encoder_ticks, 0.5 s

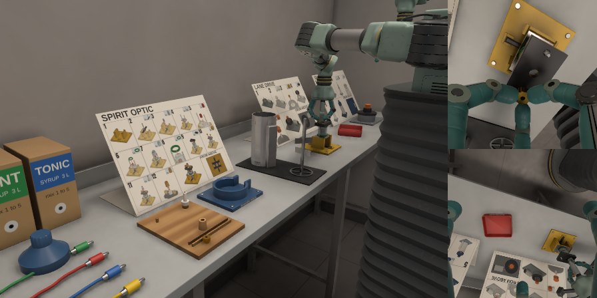R joints -18 128 21 111 -84 91 93, 394 -383 371, 0 0 -100, 0 100 0, 142, tips 0 -82 147, 71 41 147, -71 41 147. L joints 94 -1 -112 72 -104 84 -64, 523 -60 130, 0 0 -100, -36 -93 0, 12, tips 0 14 132, 12 -7 132, -12 -7 132. Torso joints 479. Base. Camera -298 1084 458, 75 -58 -32, -61 -79 -1
1843,3503,2289,3315,1096,3089,3110,142,0,-82,147,71,41,147,-71,41,147,3114,2035,777,2872,867,3000,1321,12,0,14,132,12,-7,132,-12,-7,132,479,0,0,2048

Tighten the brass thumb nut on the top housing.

1843,3504,2290,3315,1096,3089,3111,142,0,-82,147,71,41,147,-71,41,147,3136,2026,736,2875,917,2958,528,0,0,12,130,8,-4,130,-9,-5,130,479,0,0,2048
